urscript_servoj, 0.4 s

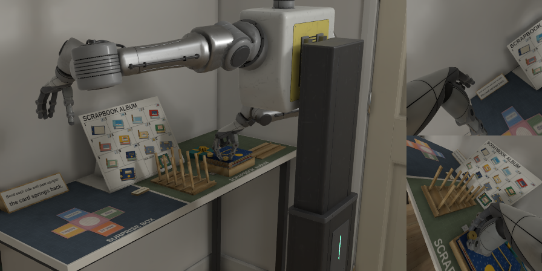R joints -3 51 -46 127 12 -52 33, 412 -230 73, -1 0 -100, 87 49 -1, 17, tips 16 35 134, 26 68 135, 7 68 135, -11 46 60. L joints 26 87 -36 126 51 -58 57, 573 419 339, 0 0 -100, -100 0 0, 104, tips 9 10 133, 25 -112 135, 6 -113 135, -11 -113 131. Torso joints 889. Base. Camera -758 1418 766, 59 -76 -29, -79 -62 0
servoj([-0.0484, 0.8896, -0.7983, 2.2080, 0.2104, -0.9083, 0.5825]) # right
rq_move(213) # right
set_thumb([0.016, 0.035, 0.134]) # right
set_index([0.026, 0.068, 0.135]) # right
set_middle([0.007, 0.068, 0.135]) # right
set_ring([-0.011, 0.046, 0.060]) # right
servoj([0.4563, 1.5128, -0.6351, 2.2039, 0.8925, -1.0079, 0.9929]) # left
rq_move(0) # left
set_thumb([0.009, 0.010, 0.133]) # left
set_index([0.025, -0.112, 0.135]) # left
set_middle([0.006, -0.113, 0.135]) # left
set_ring([-0.011, -0.113, 0.131]) # left
set_torso([0.889])
set_base([0.000, 0.000, 0.0000])

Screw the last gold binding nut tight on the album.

servoj([-0.1985, 0.3482, -0.6327, 2.1137, -0.4136, -1.4473, 1.0982]) # right
rq_move(250) # right
set_thumb([0.017, 0.054, 0.128]) # right
set_index([0.024, 0.060, 0.132]) # right
set_middle([0.006, 0.059, 0.131]) # right
set_ring([-0.011, 0.046, 0.061]) # right
servoj([0.4613, 1.5066, -0.6384, 2.1998, 0.8910, -1.0126, 0.9905]) # left
set_base([0.000, 0.000, -0.0003])
